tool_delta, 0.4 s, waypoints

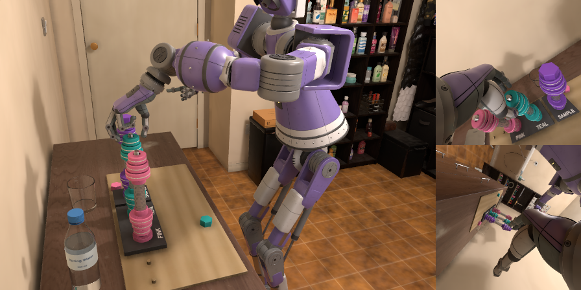R -161 473 1514, -80 15 -59, 59 0 -81, 96, tips 15 -12 123, 21 106 124, 4 106 125, -13 107 122. L -221 401 917, 0 100 0, 94 0 34, 53, tips 14 -13 124, 24 -80 125, 6 -80 126, -10 -40 65. Base. Camera 677, 1 42 91, 100 -3 0

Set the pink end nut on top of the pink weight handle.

R500500500t500500500r500500500 L500500477500500500501t500500500i500500500m500501500r500500501
